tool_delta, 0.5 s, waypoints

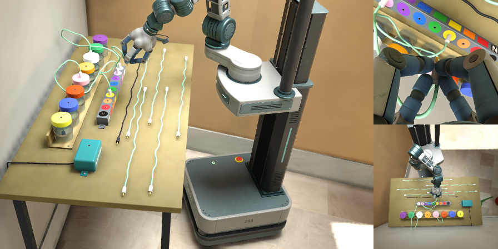R -180 836 1503, -50 86 11, -34 -8 -94, 15, tips 0 -16 155, 12 0 153, 0 18 156, -19 0 156. Base. Camera 1049, 4 61 79, 100 -6 0

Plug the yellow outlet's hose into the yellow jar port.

R470699530475489525485i500500500m500494497r506500497 B500500500
